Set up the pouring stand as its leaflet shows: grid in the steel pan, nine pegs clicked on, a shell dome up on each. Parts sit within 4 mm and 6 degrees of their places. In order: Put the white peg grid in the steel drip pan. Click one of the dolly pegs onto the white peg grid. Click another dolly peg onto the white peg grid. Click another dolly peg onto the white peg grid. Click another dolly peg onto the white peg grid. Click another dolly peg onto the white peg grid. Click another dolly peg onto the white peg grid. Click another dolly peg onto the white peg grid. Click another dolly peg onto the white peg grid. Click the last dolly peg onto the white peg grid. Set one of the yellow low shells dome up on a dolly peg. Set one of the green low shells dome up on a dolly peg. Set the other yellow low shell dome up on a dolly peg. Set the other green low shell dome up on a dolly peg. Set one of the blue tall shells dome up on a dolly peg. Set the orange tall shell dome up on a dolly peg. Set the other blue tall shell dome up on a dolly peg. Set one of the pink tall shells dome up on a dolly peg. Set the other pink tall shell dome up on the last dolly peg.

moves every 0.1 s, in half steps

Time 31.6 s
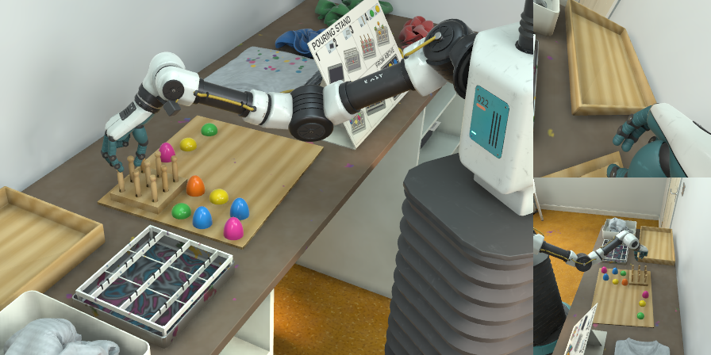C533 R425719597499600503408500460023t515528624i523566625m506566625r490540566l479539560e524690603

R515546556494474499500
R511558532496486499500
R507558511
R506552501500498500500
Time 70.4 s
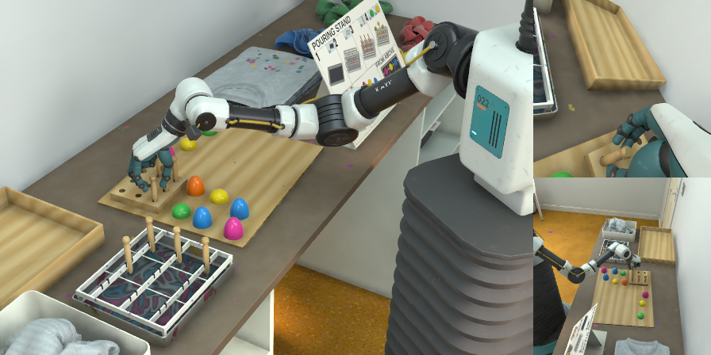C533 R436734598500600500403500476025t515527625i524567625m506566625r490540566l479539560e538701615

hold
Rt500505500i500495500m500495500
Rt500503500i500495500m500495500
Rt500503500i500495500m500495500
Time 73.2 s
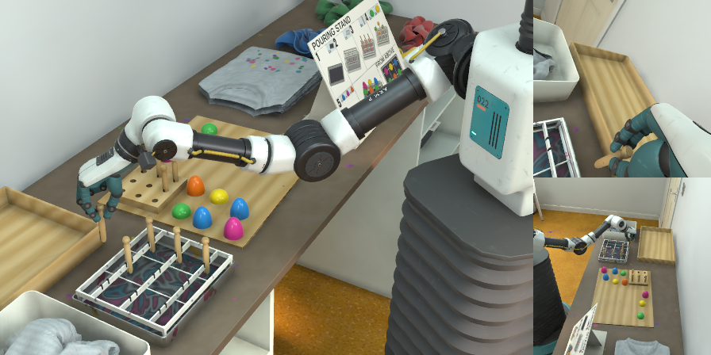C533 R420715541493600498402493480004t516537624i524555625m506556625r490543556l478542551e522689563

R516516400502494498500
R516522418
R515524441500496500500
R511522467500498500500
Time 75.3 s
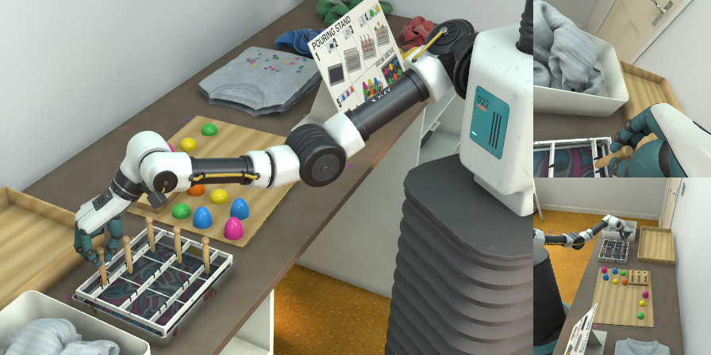C533 R423725523495600499410495457004t515537624i523555625m506556625r490543556l478542551e523686555

Rt498510497
hold
hold
R502504500
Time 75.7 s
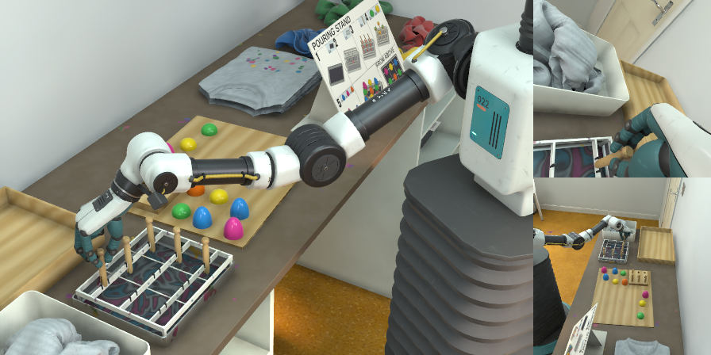C533 R423725523495600499410495457004t515536624i523555625m506556625r490543556l478542551e524686555

R502512500
R504516499
R504516499
R504520499t500512496i499496498m500492496
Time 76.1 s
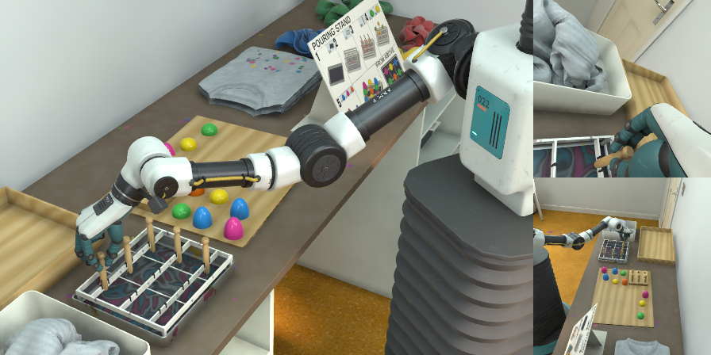C533 R423728523495600499410495457004t515536624i523555625m506556625r490543556l478542551e524686555

R504520499t500514495i499495498m500491496
R504522499t500516494i499494497m500490495
R504518499502500502500t500513496i499495499m499491496
R504510499t499511497i499497499m499492496
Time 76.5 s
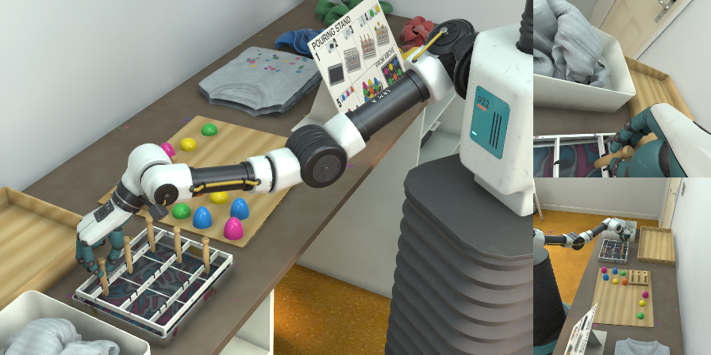C533 R423731523494600499410494457004t515537624i524554625m506556625r490543556l478542551e524687554

Rt499513496i499496499m499491496
R504510501t500514495i499495498m500490495
Rt500515494
hold
R504506501t500508498i499498499m500495498
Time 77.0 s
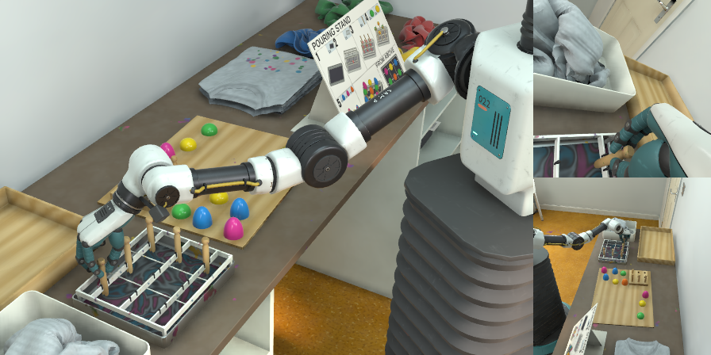C533 R423731523493600500410494457003t515537624i524554625m506555625r490543556l478542551e524687554

R504500501t500500501i500501500m499500500
R504498501t500498500i500502500m499502500
R504496501t500496500i500504500m500504500
R504484501t500491499i501511500m500510500r500499502l500499501
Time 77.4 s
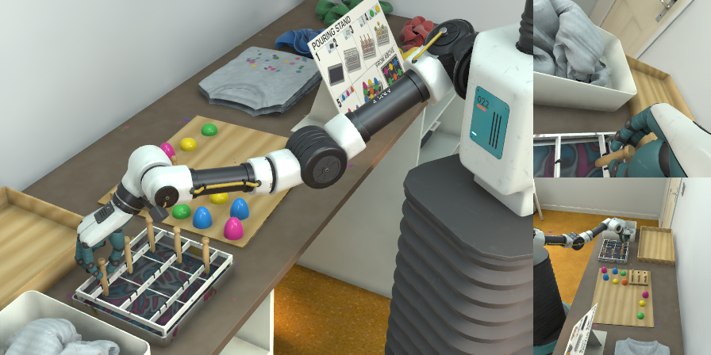C533 R423732523494600500410495457010t515533624i524558625m506559625r490543556l478542551e524687554

R504460501t500492500i500512500m501510500r500500504l501498505
R502442510500500500500t500495500i500508500m500506500r500499504l500499503
R498434527500502498500t500499500i500502500l501499505
R496444556501504496500r500497504l500499504
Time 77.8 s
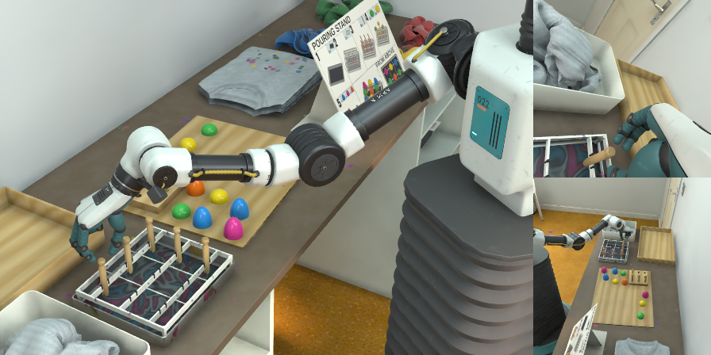C533 R423722526495600500410495457025t515527624i524567625m506567625r490542561l478540556e523686556

R497462587503506493500r500498504
R502480608503508493500r500499505l500499502
R506492616501506494500r500500502
R510500617501504494500r500500502l501500501
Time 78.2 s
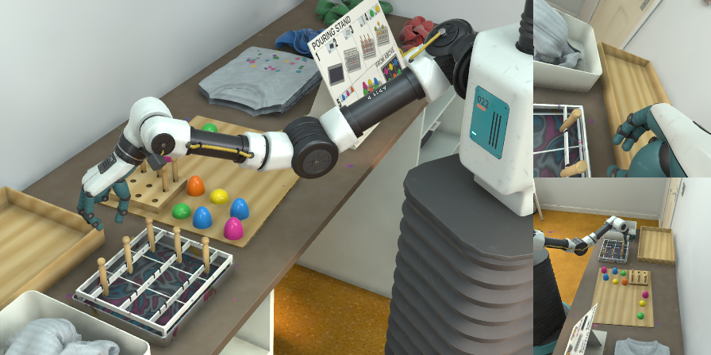C533 R423719547499600501408500461025t515527624i524567625m506567625r490540565l478539559e521689567

R517504617501502496500
R522510614500502498500
R530516614496500499500
R536518613494498501500
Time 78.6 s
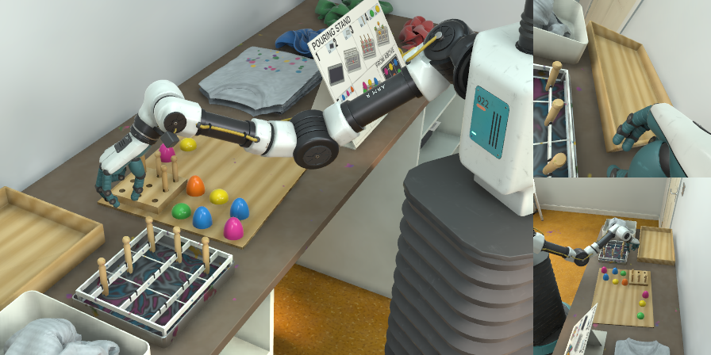C533 R428722569500600500408500462025t515527624i524567625m506567625r490540566l479539559e524696585

R538516610494498501500
R538512610496502501500
R538504612498504500500
R539496610500506500500
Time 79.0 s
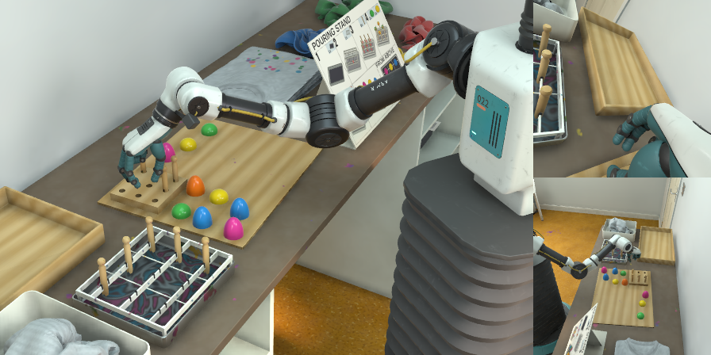C533 R435724591499600498407498463025t515527624i524567625m506567625r490540566l479539559e532699609

R539490608502508500500
R535500590504506499500
R527522566504504499500
R516542535
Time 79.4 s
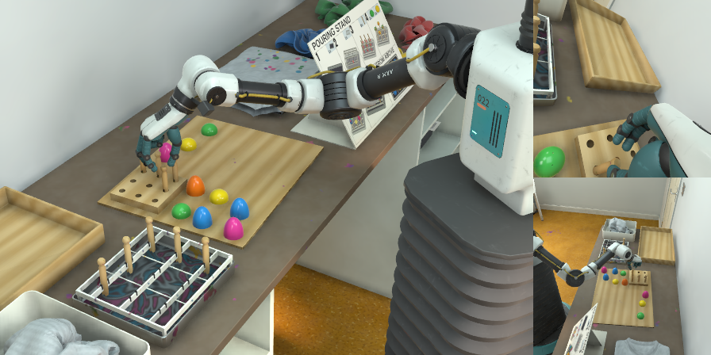C533 R441727608500600500406499466025t515527624i524567625m506567625r490540566l479539559e541693629

R507550515
R504540501
R504522499
hold
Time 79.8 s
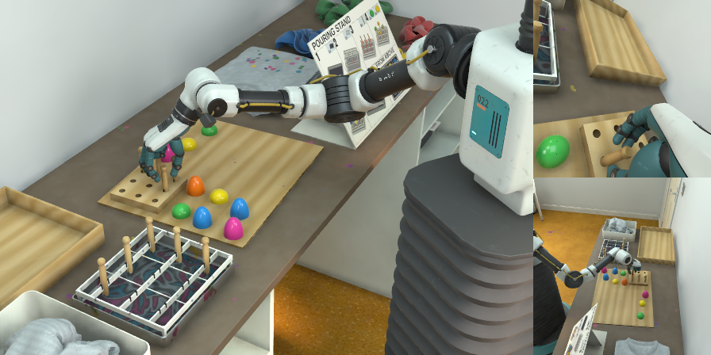C533 R441734609500600500406500466025t515527624i524567625m506567625r490540566l479539559e543695629

R502496500500502500500
hold
hold
R502496498t500504500i500497500m500496500
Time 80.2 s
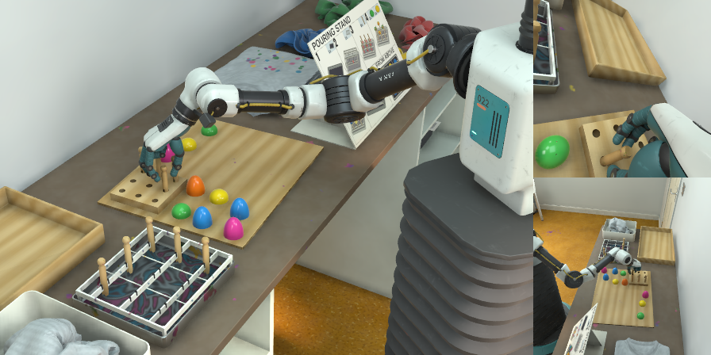C533 R441734609500600500405500467025t515527624i524566625m506567625r490540566l479539559e543696629

R500496498
Ri500497500m500496500
Rt500503500i500496500m500496500
Rt500503500m500496500
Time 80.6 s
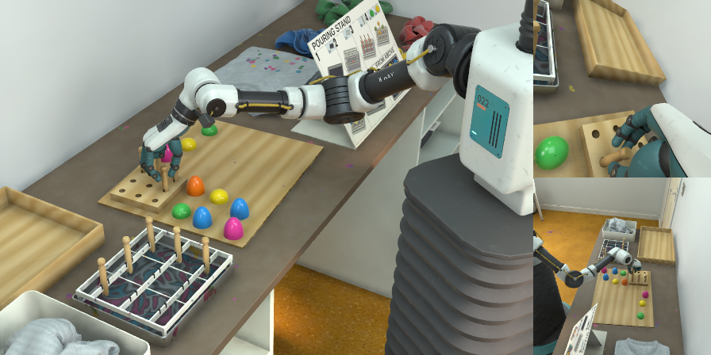C533 R441734609500600500406500467015t515532624i524562625m506561625r490540566l479539559e542696628

Rt500503500i500496500m500496500
Rt500503500i500496500m500496500
Rt500503500i500496500m500496500
Rt500503500i500496500m500496500
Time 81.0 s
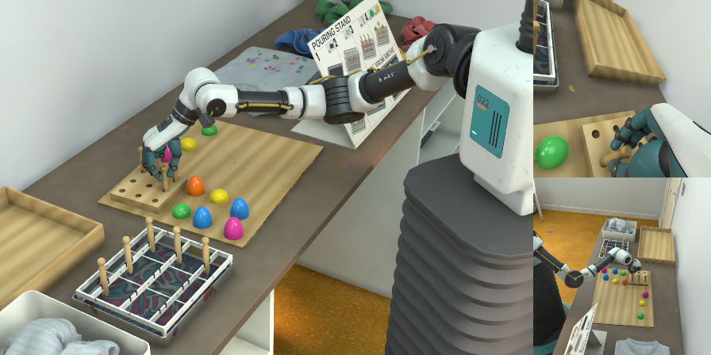C533 R441734609500600500406500467008t515535624i524557625m506557625r490540566l479539559e542696628

Rt500499500i500496500m501500500
R502496500i499496500
R502492500t500502500i499500500m500499500
R502474500t501509498i499499499m499496499r500500499l500500499
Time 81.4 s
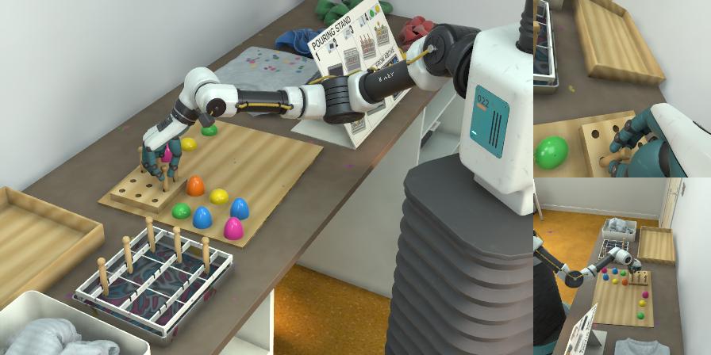C533 R441733609500600500405500467008t515534625i524555625m506557626r490540566l479539559e542696628

R502452498t501512497i499498499m499494498r500500497l500500497
R498434492t501512496i499495498m500494497
R494426483t501511496m500493497r500500497
R486426458498502502500t500511497i499494498r500500497l501501498
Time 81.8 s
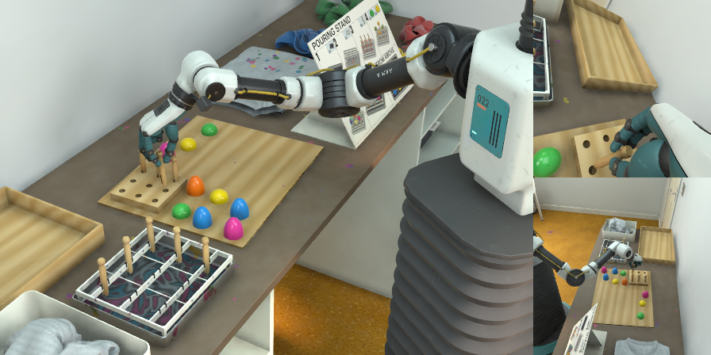C533 R440721607500600500405500467004t516537624i524555625m506556626r490540563l479539556e540692629

R479428433497504503500t500512496r500500497l501501498
R475436409497504503500m500492496r500500497l501501498
R477442399497504503500r500500497l500500498
R481448391498502500500t500513496l500500498
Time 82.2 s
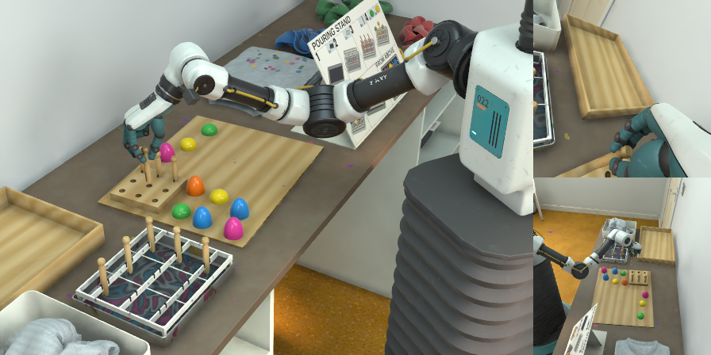C533 R434710589498600497405497470004t515536624i524555625m507556626r491540559l479540554e531695614

R490452392m499492496r500501497l500500498
R497456390500496500500t500514495i499494498l500501498
R505460388500494500500
R511464385502492498500r499501499
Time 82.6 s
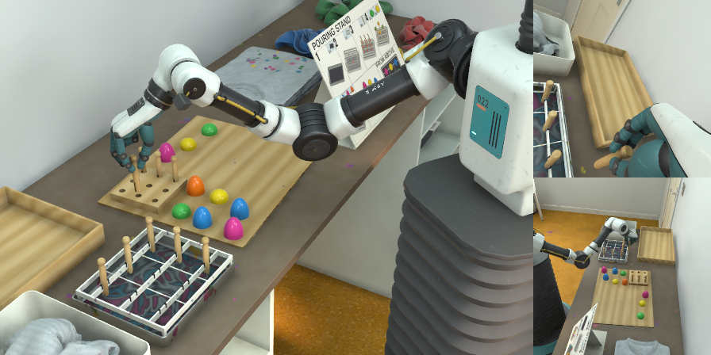C533 R433702568499600497405498468004t515537624i524555625m507556626r491541557l479541551e524695592

R516470383503492497500t500514495m499491496l500501499
R520482383503492497500
R522494382503494497500t500515495r500502499
R521510384
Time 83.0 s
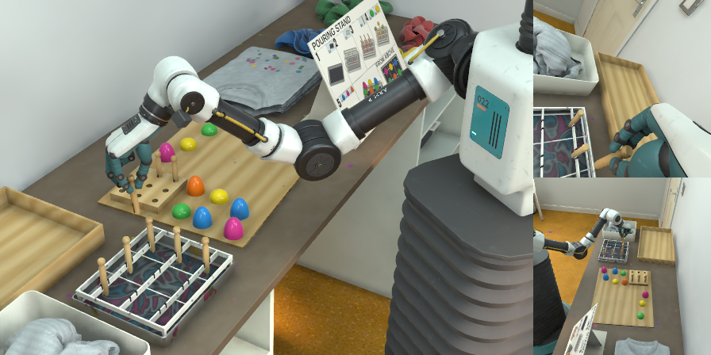C533 R436700545501600499407500463003t515537624i524554625m506556626r490542556l478542551e523693571

R517524387502498502500t500515494i498494497m500490495
R512542391501502504500
R507552398499504504500
R504562411499506506500
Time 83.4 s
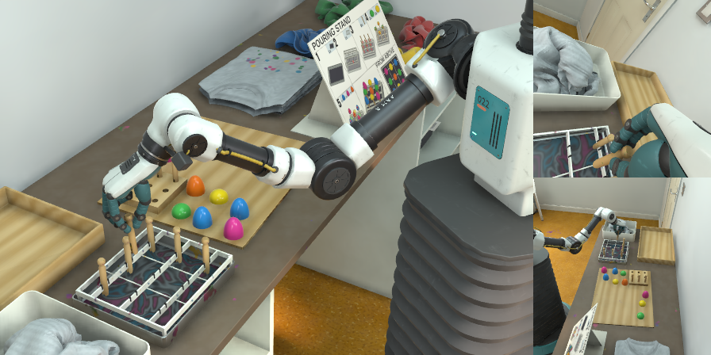C533 R437709524499600499406499465004t515537624i524554624m507556626r490543556l478542551e529694555

R504564427499504506500
R505560450499504506500
R505550468
R505530485499502504500
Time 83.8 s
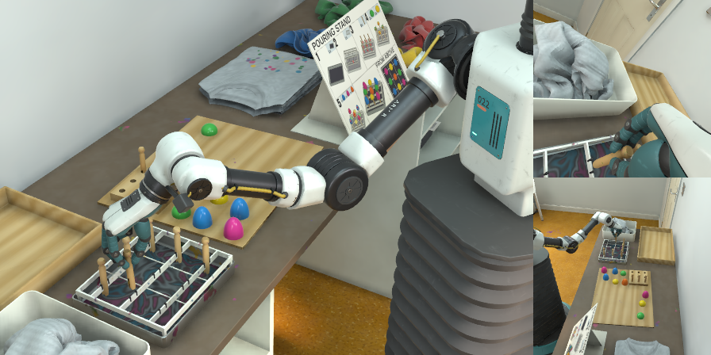C533 R437720515496600499406496467004t515537624i524554624m507556626r490543556l478542551e534696549

R503508493498500502500
hold
R502496502
hold
R504498499500498502500
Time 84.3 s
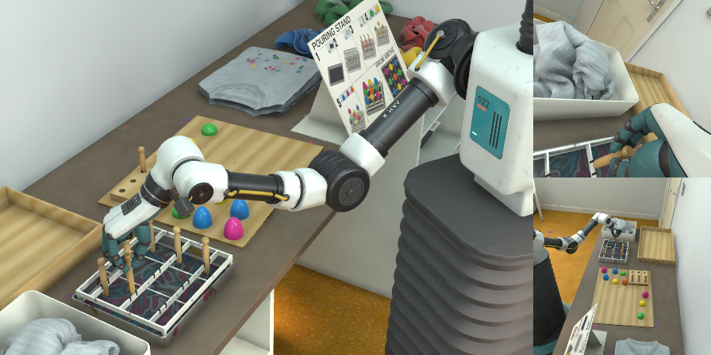C533 R437721515496600499406495467004t515537624i524554624m507556626r490543556l478542551e534696548

R506498499503494503500
R506500499505490505500
R506500499507488505500
R504502499507490505500
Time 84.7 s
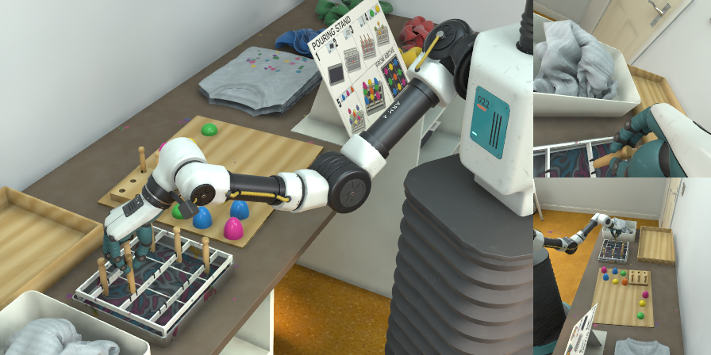C533 R438722515493600501408494461004t515537624i524554624m507556626r490543556l478542551e535697549

R504502499
R504506499i499495499
R504506499
R502508500
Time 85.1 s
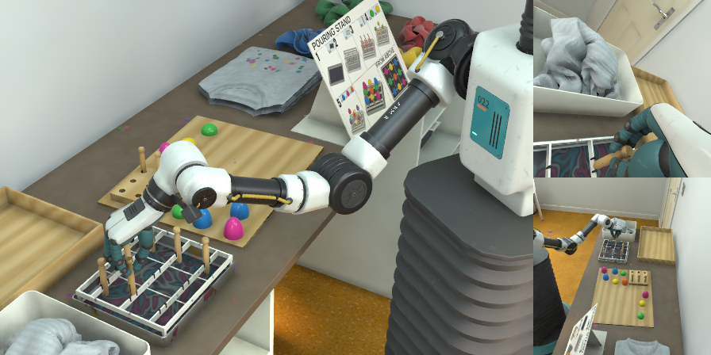C533 R438723515492600503409494459004t515537624i524554625m507556626r490543556l478542551e536698549

R502508500m498489494
R502506500
hold
hold
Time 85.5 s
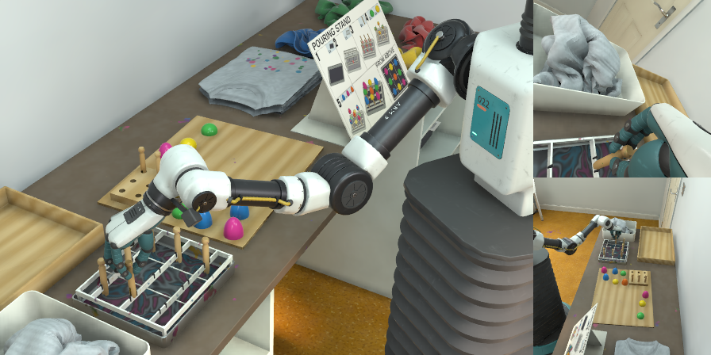C533 R438725515492600503409494459003t515537624i524554625m506556625r490543556l478542551e536698549

hold
R504504501
R504512501498500500500
R504516499
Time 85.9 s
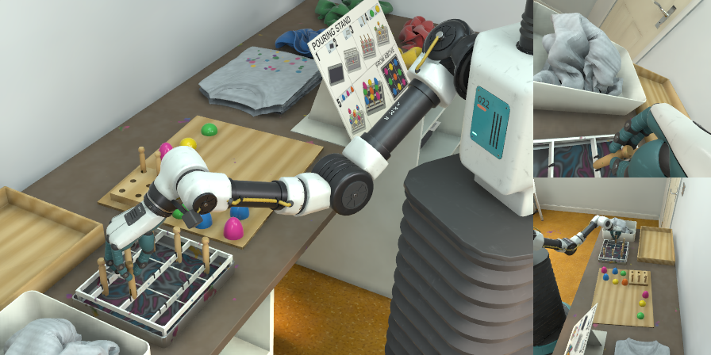C533 R438726515492600502409494459003t515537624i524554625m505556625r490543556l478542551e536699549

R502516500
R502516500498500502500
R502516500
R504516499
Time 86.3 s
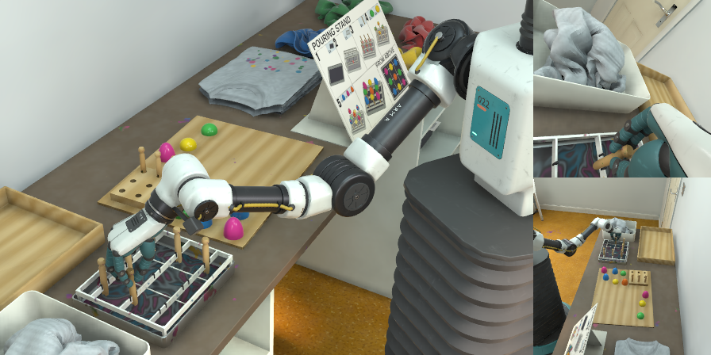C533 R438730515491600501409493459003t515537624i524554625m505556625r490543556l478542551e537700550

R504514499
R504514499500500500500
hold
hold
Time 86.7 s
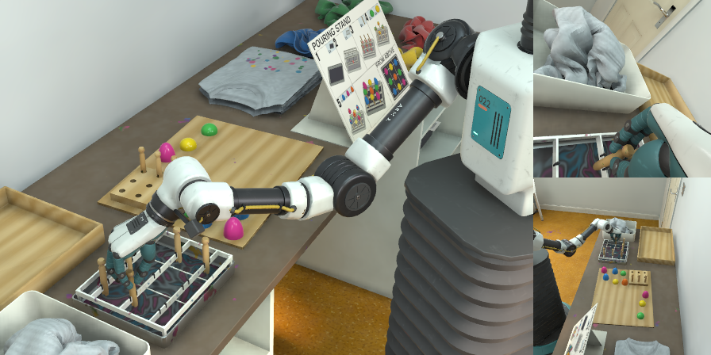C533 R438731515490600501409491460003t515537623i524554625m505555625r490543556l478542551e538701550

R504504499t500511496i499496498m500492496
R504498501t500504499i500499499m500497499
Rt500499500i500501500m500501500
R504494499t500497500i500503500m500503500
R504474499t500495500i500505500m500505500
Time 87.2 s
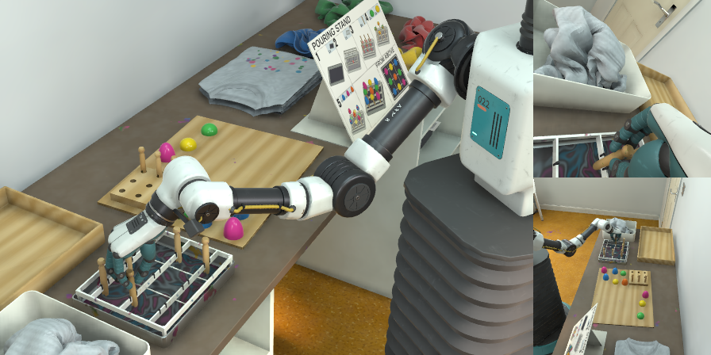C533 R438731515491600501409492460007t515535624i524556625m505557625r490543556l478542551e538701550

R503450503t500490500i500512500m500510500r500498504l500498504
R497434523t500493501l500499503
R491438549500502498500i499506501m501505500r500498507l501498506
R481448580497502497500i499501500l500499503
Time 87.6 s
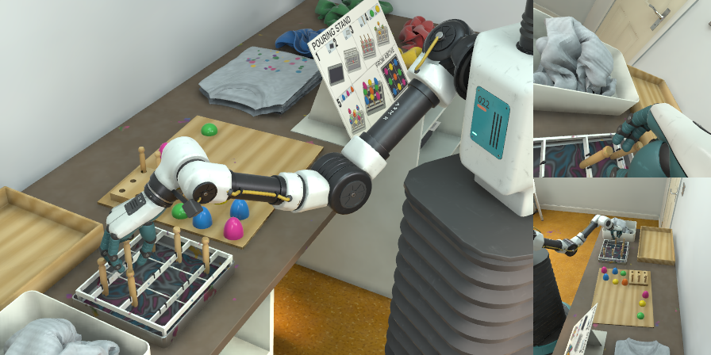C533 R437721519491600501409492460025t515527624i524567625m506567625r490541560l478540554e535699552

R478460603r500500504l500500503
R480472619498500498500r500500502l500500502
R485478622r500500502
R489482622498498498500r500500502
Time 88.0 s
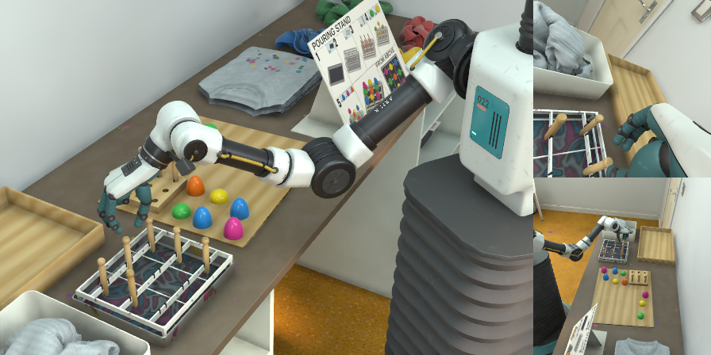C533 R433715541492600499408493461025t515527625i523566625m506567625r490540564l478540558e530700568

R493484623498496500500l501500501
R497488624497494503500
R502496625495492503500l500500501
R507508621492492502500
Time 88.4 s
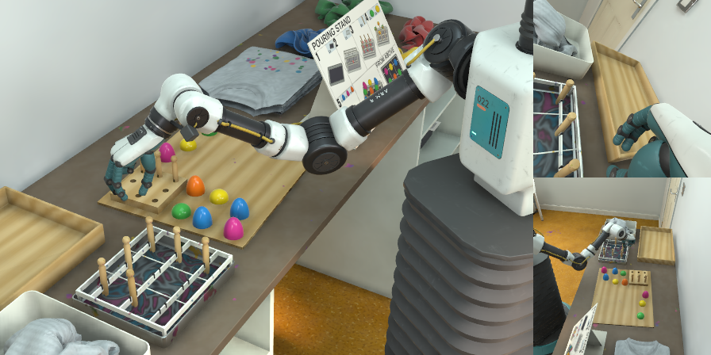C533 R432714565491600497410491457025t515527625i523566625m506567625r490541566l479540559e529701591

R511518621492492502500
R518526617496492499500
R524528615499492496500
R531524616503492495500
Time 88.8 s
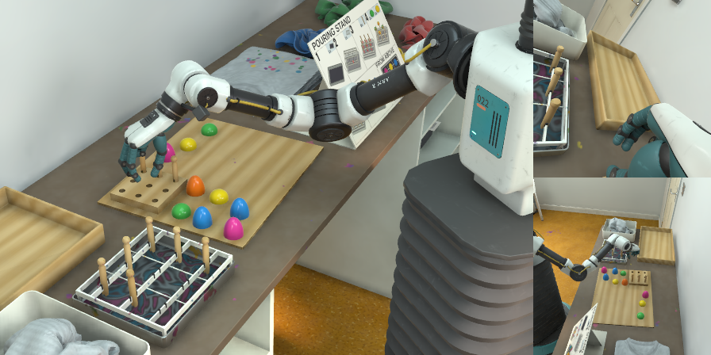C533 R435719589492599493413490453025t515527625i523566625m506567625r490541566l478540559e535697617

R535518615505492493500
R538510614506490492500
R541508608508490492500
R534520587509490494500
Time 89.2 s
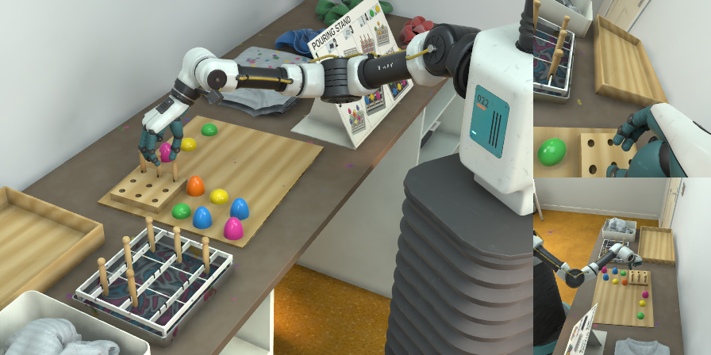C533 R443723611497600497415496447025t515527625i523566625m506567625r490541566l478540559e542685638

R526536560507492494500
R515550529
R507550511
R504534499
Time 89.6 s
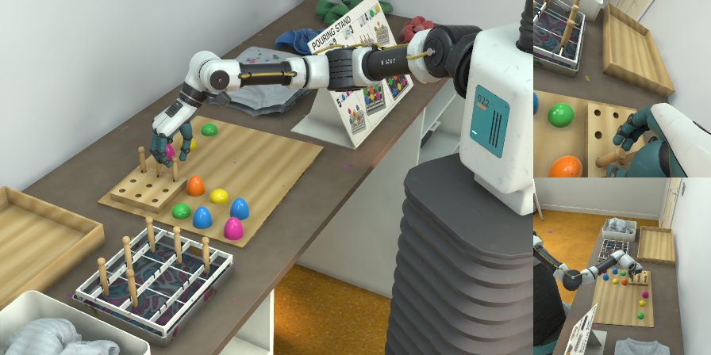C533 R446731619500600500417500444025t515527625i523566625m506567625r490541566l478540559e545684641

hold
hold
hold
Rt500506500i500496500m500495500
hold
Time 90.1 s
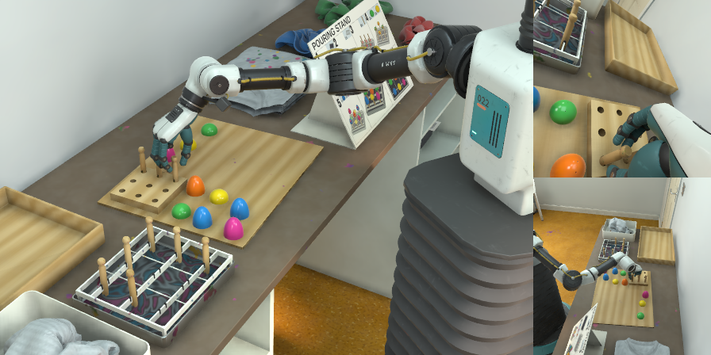C533 R446733619500600500417500444025t515527625i523566625m506567625r490541566l478540559e545685640

Rt500506500i500496500m500495500
Rt500505500i500496500m500495500
Rt500505500i500496500m500495500
Rt500505500i500496500m500495500
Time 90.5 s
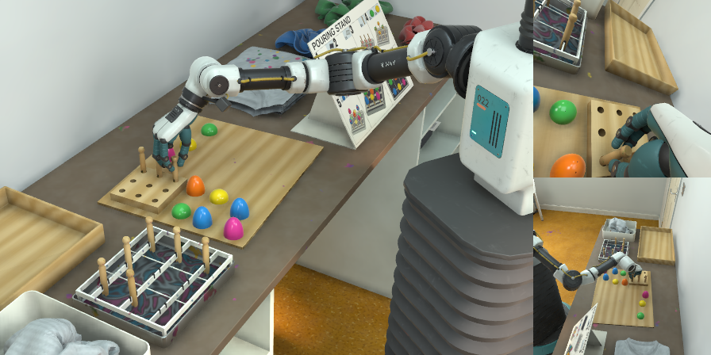C533 R446733619500600500417500444010t515535625i523560625m506559625r490541566l478540559e545685640

Rt500505500i500496500m500495500
Rt500500499i500495500m500499499
R502498500t500506498i500499500m500498499
Rt501513495i499497498m499495497r500500498l501500498
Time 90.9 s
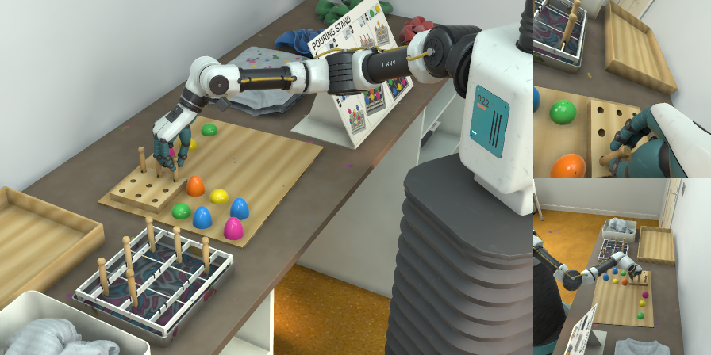C533 R446733619500600500417500444007t515535625i524557626m507557625r490541566l478540559e545685640

Rt502518494i499495497m499493497r500500497
Rt501513496i499495498m500494497l501500497
R503484497i499494498r500500497
R503462497m500494497r500500497l500500498
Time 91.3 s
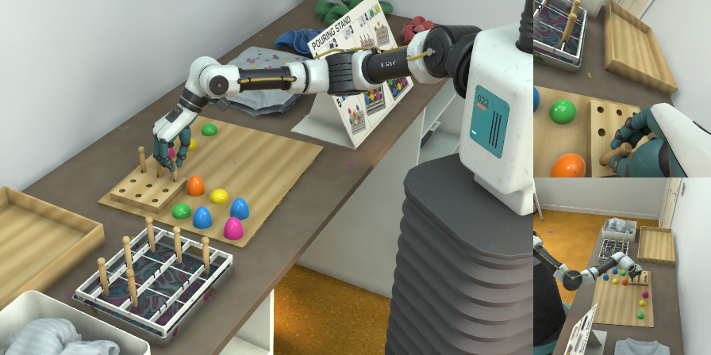C533 R446733619500600500417500444004t516539624i524559625m506557625r490540563l479540556e545685640

R503442493i498493497r500500497l500500498
R503430487r500500497l500501498
R502430463500496498500t500512496l500501498
R503434434500494498500r500501497l500501498
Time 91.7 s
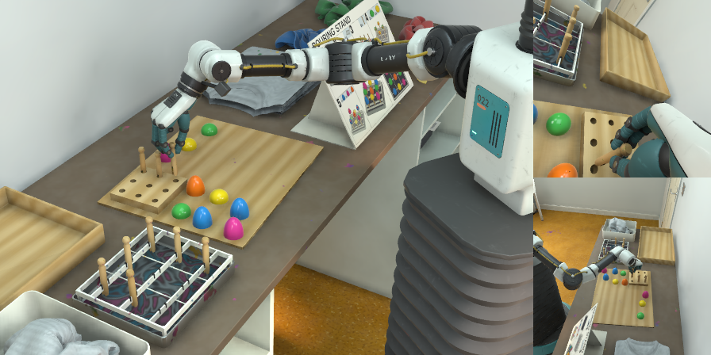C533 R446722616500600500418500443004t516539624i524559625m506556625r490540559l479540554e544680643

R503442407500492498500t501513495l500501498
R502448393502494500500i499492498m500493497l500501498
R501450387500496500500r499501499
R501450387t500513495r499501499
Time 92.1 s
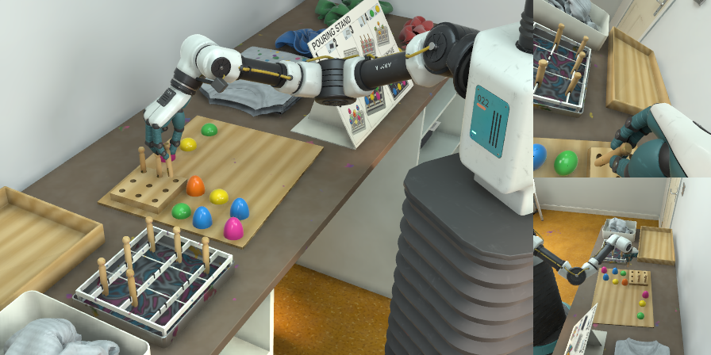C533 R446712597501600500420501440004t516539624i524558625m507556625r490541557l478542551e537688631

R501450389498498500500t500514495i498492497m499493497
R503452387
R503458387496500501500t500515495i498492497r500501499
R504464384494502499500
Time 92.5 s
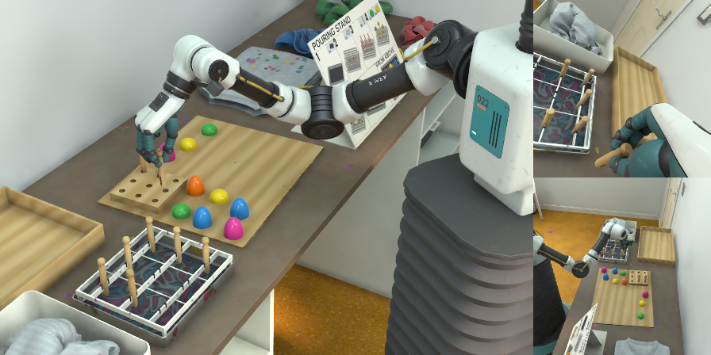C533 R445703575500600498420499439004t515539624i524558625m506556625r490542556l478542551e529695609

R504476384494502499500i498491497
R504488382494502499500t501515494
R505502380496504499500
R508514381
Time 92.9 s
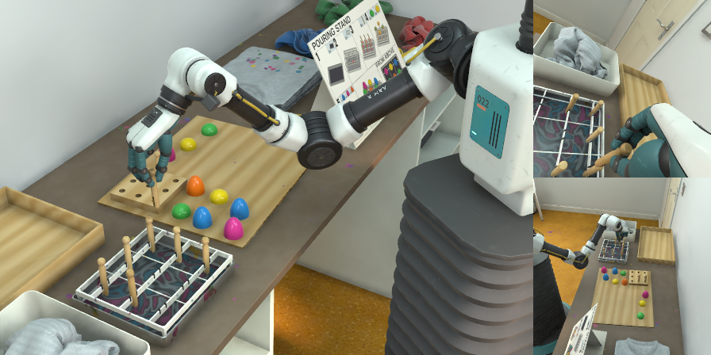C533 R445701552501600494419497441003t515539624i524558625m506556625r490543556l478542551e526698585

R510524383498504500500
R513532386498504502500
R517538387501504504500
R522542390503504505500
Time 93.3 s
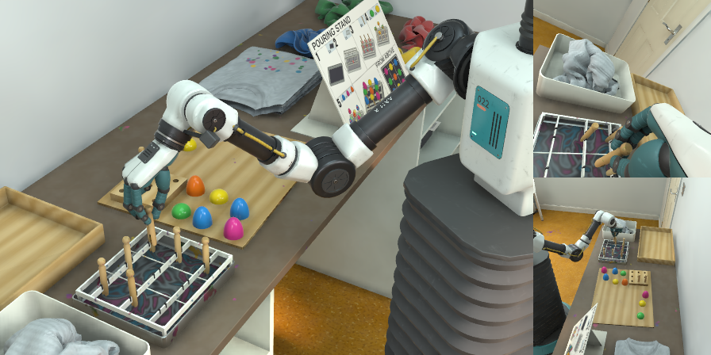C533 R447707530501600493418497443003t515539624i524558625m506556625r490543556l478542551e531701564

R525546396503502505500
R530546405503502505500
R527544422503500505500
R522540444503500505500
